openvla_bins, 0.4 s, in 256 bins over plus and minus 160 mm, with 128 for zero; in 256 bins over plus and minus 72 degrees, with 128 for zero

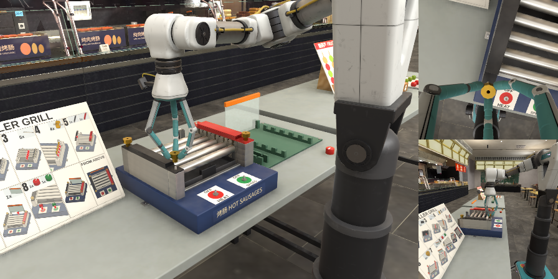R -86 35 909, 3 93 37, 88 -20 44, 20, tips 0 -16 198, 14 9 199, -15 8 199. Base. Camera 1326, -2 -93 -37

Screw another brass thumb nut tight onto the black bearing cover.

128 128 128 128 128 128 8 128 128 128 128 129 128 128 128 128 128 128 128
